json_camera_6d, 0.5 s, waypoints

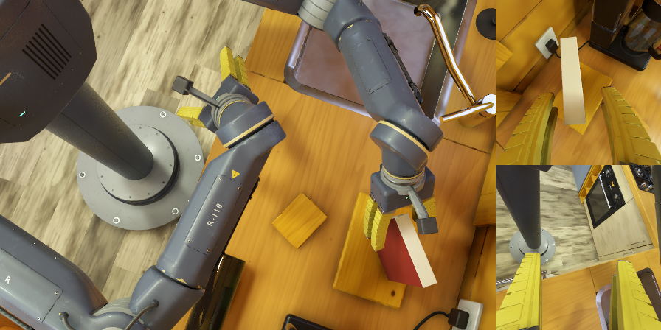R -76 -153 859, -34 -45 82, 60 -78 -18, 110. L 280 124 830, 18 71 68, -95 31 -7, 76. Camera 1002, 2 -18 -98
{"right": {"position": [-0.076, -0.153, 0.859], "rotation": [-0.724, -0.434, -0.536, 0.601, -0.778, -0.181], "gripper": 0.110}, "left": {"position": [0.280, 0.124, 0.830], "rotation": [0.263, 0.634, -0.727, -0.947, 0.313, -0.070], "gripper": 0.076}}

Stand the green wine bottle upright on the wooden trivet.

{"right": {"position": [-0.076, -0.153, 0.859], "rotation": [-0.724, -0.434, -0.536, 0.601, -0.779, -0.181], "gripper": 0.110}, "left": {"position": [0.264, 0.062, 0.765], "rotation": [0.263, 0.634, -0.727, -0.947, 0.313, -0.070], "gripper": 0.075}}
